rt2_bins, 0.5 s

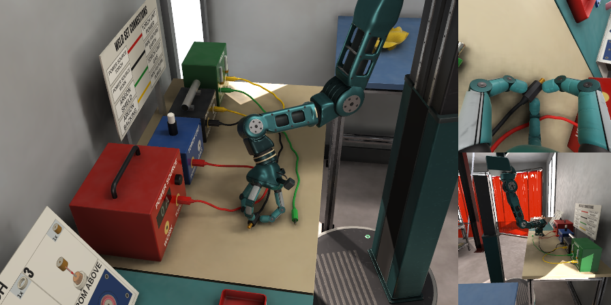R 440 227 12, 37 56 -74, 93 -17 33, 28, tips 0 -22 136, 20 11 136, -19 11 136. Base. Camera 543 1099 943, -5 -78 -62, -99 10 -5

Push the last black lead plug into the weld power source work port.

0 128 128 127 128 128 128 219 128 128 128 123 125 128 128 128 128 128 128 128
